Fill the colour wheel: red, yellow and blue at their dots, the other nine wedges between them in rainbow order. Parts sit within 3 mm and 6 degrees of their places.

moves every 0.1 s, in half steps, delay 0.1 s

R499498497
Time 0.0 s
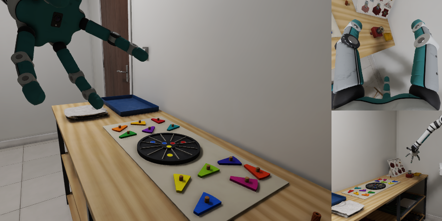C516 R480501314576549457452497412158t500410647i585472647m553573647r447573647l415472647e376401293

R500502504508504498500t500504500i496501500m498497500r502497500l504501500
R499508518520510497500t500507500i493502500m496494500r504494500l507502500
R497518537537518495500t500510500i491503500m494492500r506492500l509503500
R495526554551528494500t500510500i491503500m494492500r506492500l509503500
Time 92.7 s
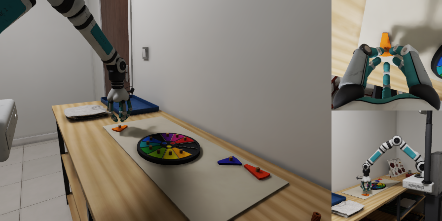C516 R447580482501600502506501400031t500476647i523493647m514519647r486519647l478493647e409452410

R498516500
R498504498500500500500
hold
hold
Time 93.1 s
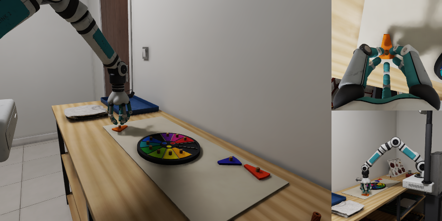C516 R446584482500600500506500400031t500476647i523493647m514519647r486519647l478493647e410455413

R498510498t500502500i498501500m498498500r502498500l502501500
R498524498t500505500i495502500m497496500r504496500l505502500
R500526498t500505500m497495500r504495500l505502500
R500520498t500505500i495502500m496495500r504495500l506502500
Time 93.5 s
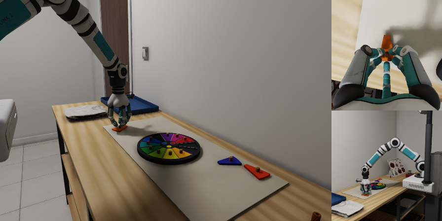C516 R446587482500600500506500400025t500479647i520494647m512517647r488517647l481494647e410457414

R499510496t500505500i494502500m496495500r504495500l506502500
R499502496t500505500i494502500m496495500r504495500l506502500
Rt500505500i494502499m496495499r504494499l506502499
Rt500505500i494502499m496495499r504494499l506502499
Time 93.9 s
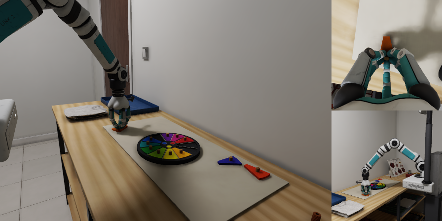C516 R446589482500600500506500400012t500485647i514496647m508511647r492511648l487496647e411458415

Rt500502500i498500499m498497499r502497499l502500499
Rt500504497i494502496m496494496r504494496l507502496
Rt500507495i489503493m493491493r507490492l511503493
Rt500509494i487504492m492489491r508489491l514505491
Rm492490492l513505492
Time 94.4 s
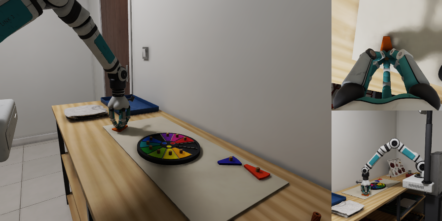C516 R446589482500600500506500400007t500487646i512496646m507509647r494509647l489496647e411458415

hold
R500494498t500508496i489504493m492491493r507490493l512504493
R503474497502500498500t500507496i490503494m493492494r506491494l511504494
R508452492507496497500t500506497i491503495m494492495r506492495l510504495
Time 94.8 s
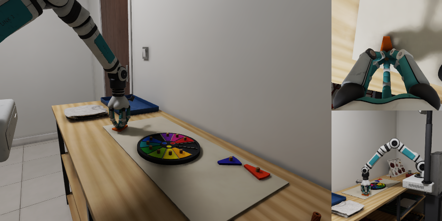C516 R446589482500600500506500400007t500487646i512496646m507509647r494509647l489496647e411458415

R522442476515484489500m494493495l509503495
R541444464523472481500r505492495
R560454452526462475500t500506497i492502496
R572466443521454470500r505493495
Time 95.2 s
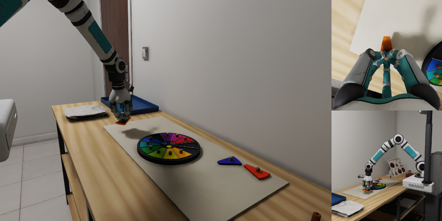C516 R453577477510599514521511403008t500487646i512496646m507509647r493509647l489496647e409449405

R584476435514452464500
R592480430506452462500m495494496l508503495
R596484427496452464500
R599488426487452468500t500505497
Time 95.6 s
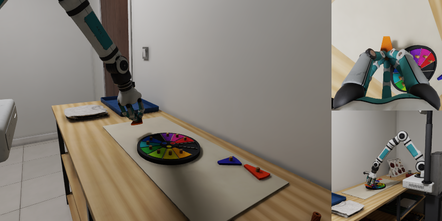C516 R472572464526592528557509418008t500487646i512496647m507509647r494509647l489496647e410441393

R601492426479454473500
R601496424475454476500
R601500426469454481500
R601502426466454486500
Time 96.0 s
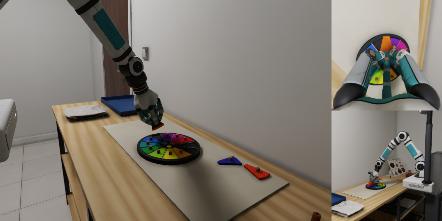C516 R494571448534591525581484444008t500487646i512496647m507509647r494509647l489496647e417441387

R595506431464454496500
R590508436464454506500
R585514441466454515500
R580518446467454521500
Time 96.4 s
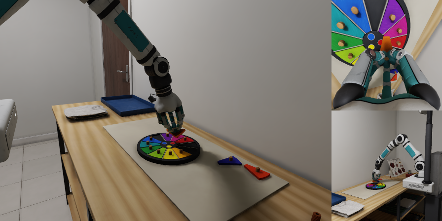C516 R515573433527596511595475481008t500487646i512496647m507509647r494509647l489496647e428447385

R563524457472460524500
R544528469478468524500
R525532481488480516500
R510532490494490507500
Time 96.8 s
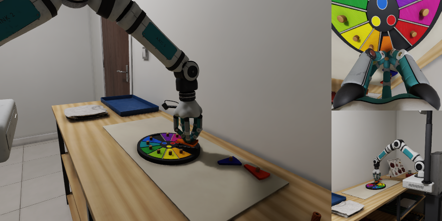C516 R527580424508600498599492512008t500487646i512496647m507509647r494509647l489496647e443461386

R501520496
R500506500500500500500
hold
hold
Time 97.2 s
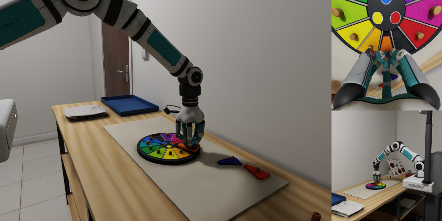C516 R527584424506600497599494514008t500487646i512496647m507509647r494509647l489496647e446466387

R496506499498500498500
R494512501497500495500
R489510504
R487504505502500500500
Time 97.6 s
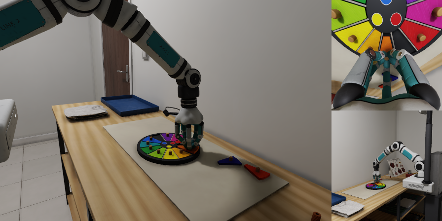C516 R527586424508600496599493514008t500487646i512496647m507509647r494509647l489496647e446466388

R494504501505500507500
R503506497507500514500
R505504495506500512500
hold
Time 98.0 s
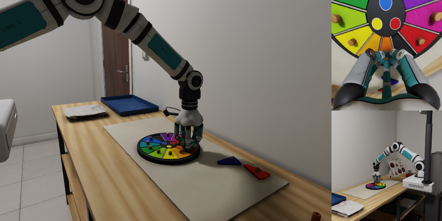C516 R526587425502600499599498514008t500487646i512496647m507509647r494509647l489496647e447468388

hold
hold
R498500498t500504498i494501497m496496497r504495497l506502497
Rt500501499i498500499m499498499r501498499l502501499
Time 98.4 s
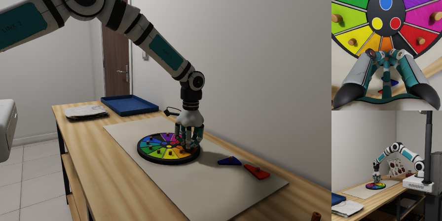C516 R526587425501600500599499514008t500487646i512496647m507509647r494509647l489496647e448469387

R498500498t500499500i501500500m500501500r500501500l499500500
hold
Rt500499500i501500500m500501500r499501500l499500500
Rm501501500
Rt500497500i503499500m502503500r498503500l497499500
R498496498t500499500i502499500m501502500r499502500l498499500
R501476496502500498500t500496500i505498500m504505500r496505500l493498500
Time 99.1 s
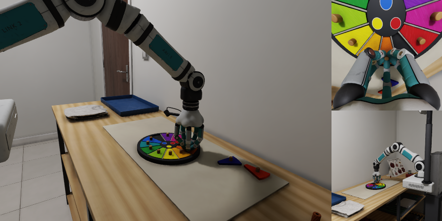C516 R526587425501600500599499514012t500484646i514496647m508511647r492511647l487496647e448469387

R505456495504502493500t500493500i507498500m505507500r494507500l491497500
R513452489508504481500
R518460484512504472500
R528466478516504467500i502499500
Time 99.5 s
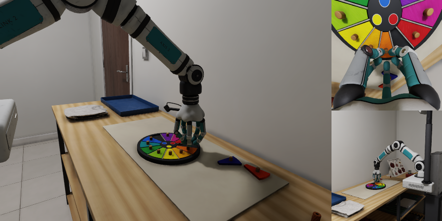C516 R527580424508600503599492513027t500478646i520494647m513517647r487517647l479493647e445463385

R534474475514506464500
R542480470514508464500
R549482466514508466500
R565484457512510466500
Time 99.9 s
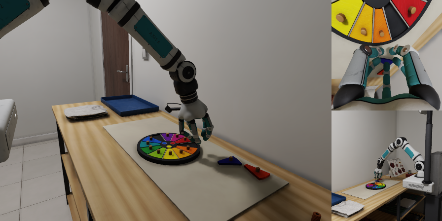C516 R535575419533594512594466506031t500477647i522493647m514519647r486519647l477493647e439455380

R579488448511512470500
R591494443509512479500
R598498438505514489500
R597504442502514502500
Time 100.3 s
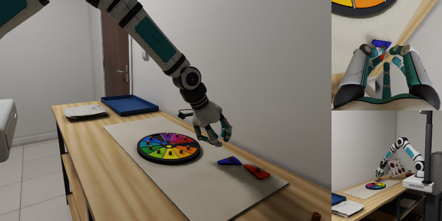C516 R553572408553584515585447495031t500477647i522493647m514519647r486519647l477493647e443457375

R590510447498514516500
R573512457497512524500
R554514469496510526500
R538516478496508526500
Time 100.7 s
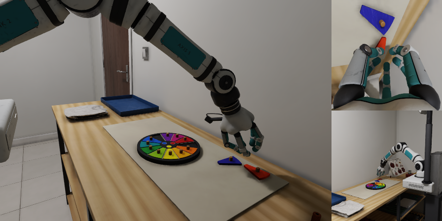C516 R572574397546588510589456487031t500477647i522493647m514519647r486519647l477493647e455471371

R528520484496506526500
R519522488495504521500
R510526492497502514500
R503526497
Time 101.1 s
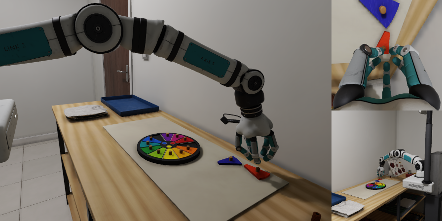C516 R578579393528596505595473484031t500477647i522493647m514519647r486519647l477493647e464492371

R500516498500500502500
R498502500500500500500
hold
R498496500
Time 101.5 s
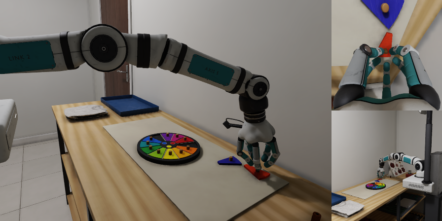C516 R579584392525597505596476484031t500477647i522493647m514519647r486519647l477493647e465499371

R498500500t500502500i499501500m498498500r502498500l502501500
R500512500t500505500i495502500m497496500r504496500l505502500
R502524500500500498500m497495500r504495500l505502500
R502526500t500505500i495501500m496495500r504495500l506502500
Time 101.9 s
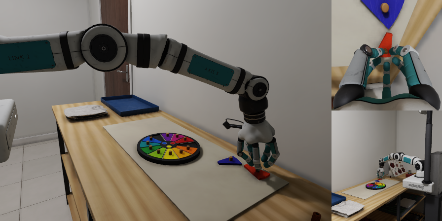C516 R579584392526597505596476484027t500479647i521493647m513517647r487517647l479493647e466500371

R498520500t500505500i495501500m496495500r504495500l506502500
R496510499t500505500i495502500m496495499r504495499l506502499
Rt500504500i495502499m496495499r504494499l506502499
Rt500499501i495502500m496495500r503495500l506501500
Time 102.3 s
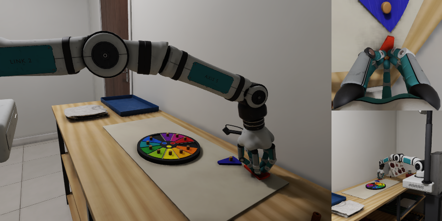C516 R580589393526596505595475484012t500486646i515495647m508512647r492511647l486496647e466503371

Rt500498500i495502500m500499499r500499499l505501500
Rt500501500i498501499m498497498r502497498l502501499
Rt500506497i493502495m495494495r505493495l506503495
Rt500509496i489503492m492489493r508489493l511504492
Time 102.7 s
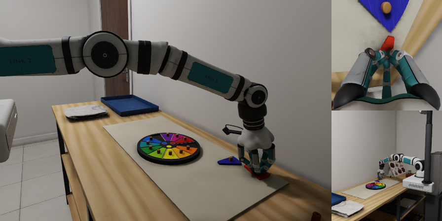C516 R580589393526596505595475484010t500486647i513496648m508510647r493510647l489496648e466503371

Ri487504492m491488492r509488492l513504492
Rt500508496i488504493l512504493
Rm492489492r508489492
R498496500i489503494m493490493l510504494
R496476501t500507496i491503494r507490493l509503494
R493456503501498496500t500506497i491503495m494491494r506491494l508503495
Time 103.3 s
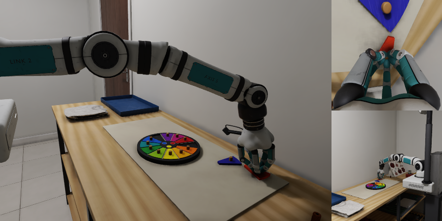C516 R580589393526596505595475484007t500487646i512496647m507509647r494509647l489496646e466503371

R486448509503492488500i492503495m494492494
R476458515502486484500r505492495l507503496
R471460518501482480500t500506497i493502496m495492495
R461466526501478478500
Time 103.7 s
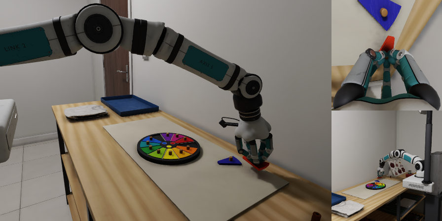C516 R577580395533594508594468489007t500487646i512496647m507509647r494509647l489496646e462487371

R448470538501472476500m495493495l506503496
R436474549499466475500
R423478559499462479500l507503496
R411484566495456485500
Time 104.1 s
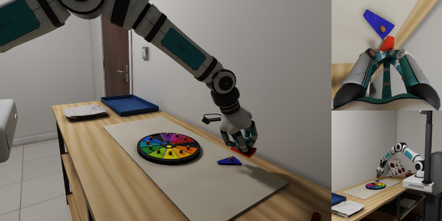C516 R568574403547587516587451508007t500487646i513496647m507509647r494509647l489496646e452468372

R408490571492454490500
R410496572490452498500l506503497
R415504569488450508500
R421510566487450513500
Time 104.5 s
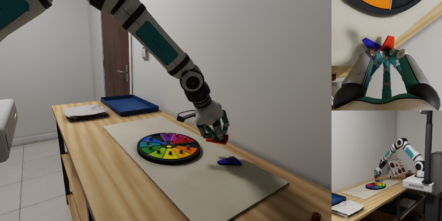C516 R549572419547584527575446538007t500487646i513496647m507509647r494509647l489496647e443457376

R431516558483454519500
R444522547483458523500
R462526530485466521500
R475530519488474518500i494502497
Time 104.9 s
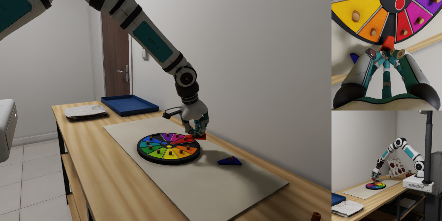C516 R533575432525592529563461568007t500487646i513496647m507509647r494509647l489496647e442458381

R486530509492484510500
R493526503497494505500
R498514500
hold
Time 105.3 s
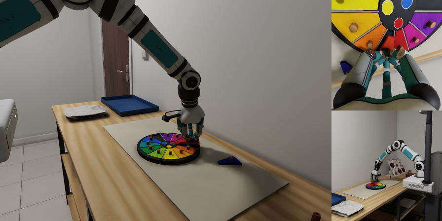C516 R530582435513596526556471577007t500487646i513496647m507509647r494509647l489496647e445463384

hold
R498504498501500496500
R497512497499500496500
R490510498
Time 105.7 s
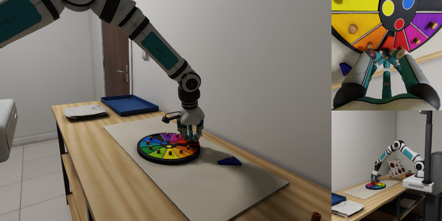C516 R530583435514596526556471577007t500487646i513496647m507509647r494509647l489496647e445464384

R486504499500502502500
R492504498500502508500
R500506498498500516500
R505504497
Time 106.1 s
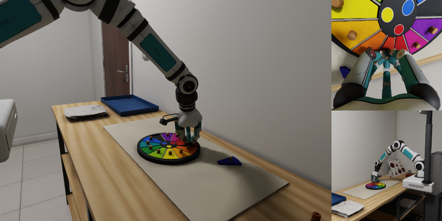C516 R528585435512596525557472577007t500487646i513496647m507509647r494509647l489496647e446464385

hold
hold
hold
R500500500t500505497i495502498m497494497r504493496l504502498
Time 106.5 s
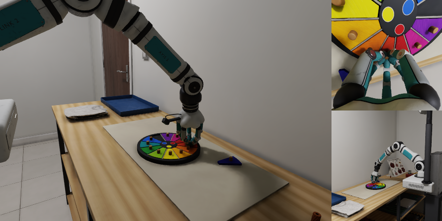C516 R528586435507597525558476577007t500487646i513496647m507509647r494509647l489496647e447467385

Rt500502499i498501499m499498499r501498499l501501499
Rt500499500i501500500m500501500r500501500l499500500
R498500498
Rt500499500m500501500r500501500l499500500
Rt500498500i501499500r499501500
Rt500496500i503499499m502502499r498502499l497499499
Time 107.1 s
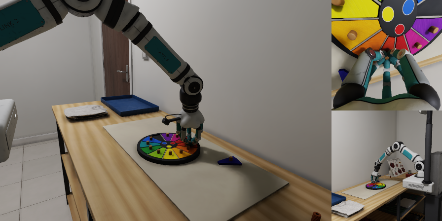C516 R528586435508597525558476577011t500486646i514496647m508511647r493510648l487496647e447467385

R498492498i502499499r499501499l498499499
R501472496502500498500t500493501i505498500m504505500r497505500l494498500
R508454494504502491500t500491500i507498500m505507500r494508500l492497500
R516452485509506479500t500494500
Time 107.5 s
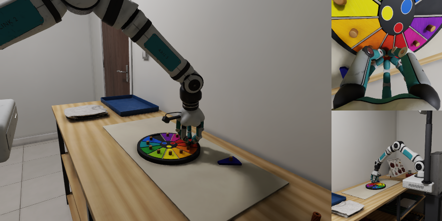C516 R529583435509596526558474577020t500480646i518494646m511514646r491513647l484494646e447465385

R527458473511508472500t500498500
R544466461507508469500
R560474452500508471500
R577484441490506479500
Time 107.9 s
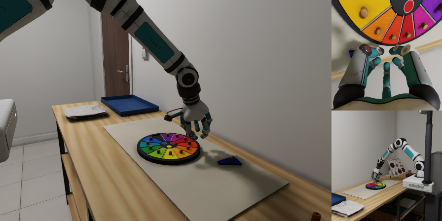C516 R537575428530591529555459572031t500477646i522493646m514519646r486519647l478492646e442457380

R586492437483504494500
R581502442477504509500
R568508454477502521500
R549512466480502526500
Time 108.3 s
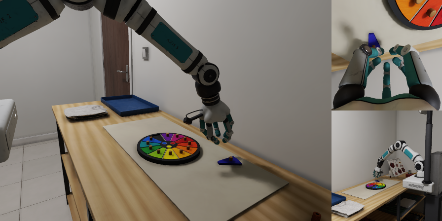C516 R554574416530594516557468576031t500477646i523493646m514519646r486519647l478492646e448464377

R535516473482502525500
R524518483485502523500
R517522487489500522500
R510526492493500515500
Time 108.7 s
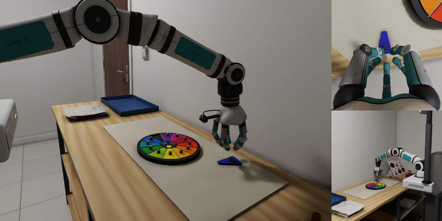C516 R561578410511599504562490578031t500477646i523493646m514519646r486519647l478492646e459484379

R505528495496500507500
R500518498
hold
hold
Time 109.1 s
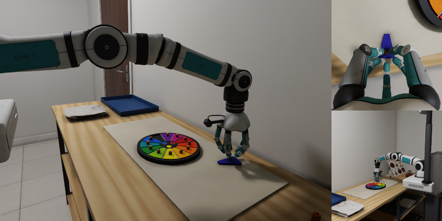C516 R562583409506600502562495578031t500477646i523493646m514519646r486519647l478492646e463499380

hold
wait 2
R496498499
hold
hold
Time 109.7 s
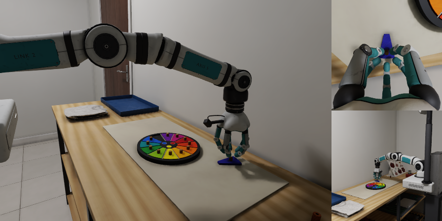C516 R562583409506600502562495578031t500477646i523493646m514519646r486519647l478492646e463498380

R500510500
R502524498t500504500i497501500m498497500r502497500l503501500
R500528498i496501500m497497500r503496500
R498520498t500504500i496501500m497497500r503496500l503502500
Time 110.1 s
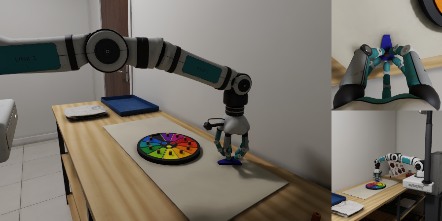C516 R563587410506600502562495578028t500479646i521493646m513518646r487518647l479493646e463501380

R497510497t500504500i495501500m497496500r503496500l504502500
Rt500504500i496501500m497496500r503496500
R498498500t500504500i495502500m497496500r503496500l504501500
Rt500504500i495502500m497496500r503495500l504501500
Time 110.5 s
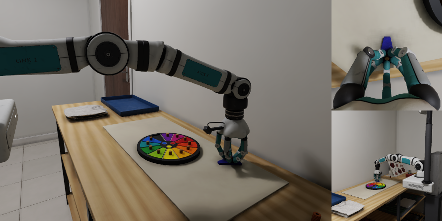C516 R563589409506600502562495578017t500484646i516494647m510513647r490513647l483495646e464503380

Rt500504500i495502500m497496500r503495500l504501500
Rt500504500i495502500m497496500r504495499l504501500
Rt500499500r501499499l504502500
Rt500499500i499500499m500500499l505502500
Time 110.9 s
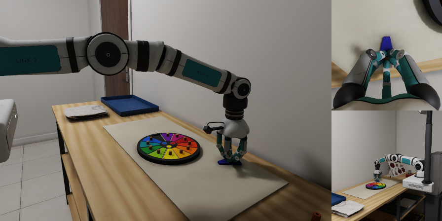C516 R563589410506600502562495578009t500487647i512496648m507510648r492510648l487496647e464503380

Rt500503499i496501498m498497498r503497498l502501499
Rt500507498i492503496m495493496r506492496l506502496
R498494500t500508496i489504494m493491494r507490494l508503494
R496474499501500496500t500506497i490503495m494492495r506491495
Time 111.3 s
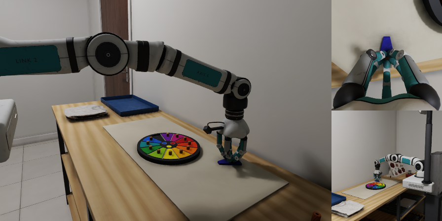C516 R563589410506600502562495578008t500488647i512496647m507510647r493509647l488496647e464503380

R491454502502496492500i491503495r506492495l507502496
R484450507503490488500
R475462511504484482500t500505497i492503496m496493496r506493495l506502497
R473468512505480479500l505502497
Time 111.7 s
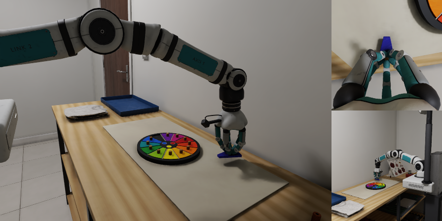C516 R561581411513599504558489581008t500488647i511496647m507509647r493509647l488496647e461490380

R465470517505474477500l506502497
R456474523504466472500
R444474528503460468500
R428476539500452465500
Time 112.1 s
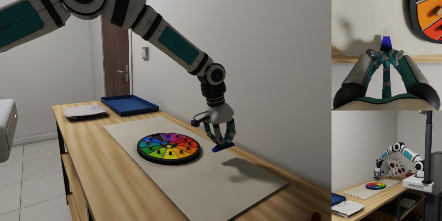C516 R554576416530594512535477591008t500487647i511496648m507509647r493509647l488496647e451469379

R413480550497444467500t500506496i490503494m494493495r506492494l507502496
R404486554492440472500m494492495
R401490556486438478500t500507497
R400494560482436488500
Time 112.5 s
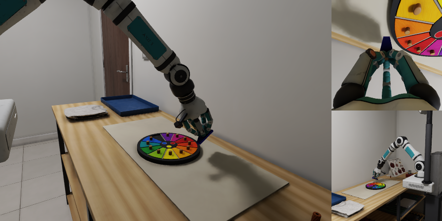C516 R535572427544586524489478597007t500487646i511496647m506509647r493509647l488496647e438453380

R400496560481436494500
R403500558479436501500
R410506555475436509500
R421510552474436515500
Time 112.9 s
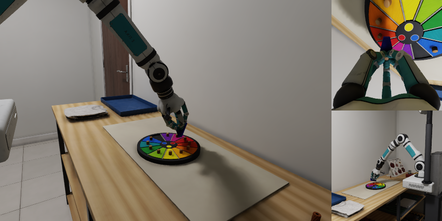C516 R514572441534589530445493583007t500487647i511496647m506509647r493509647l488496647e429447383

R430512546473440521500
R443516536474446523500
R454520531476450525500
R467524521478458524500
